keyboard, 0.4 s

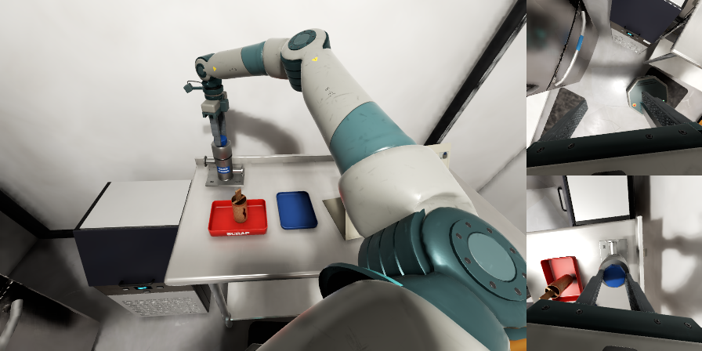R -163 448 703, 1 100 0, 20 0 98, 50. L -473 340 -68, -4 100 3, 79 2 62, 128. Base. Head -40 44. Camera 1595, 1 68 74, 100 -1 0

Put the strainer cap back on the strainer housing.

R> a1 w1 q6 z13
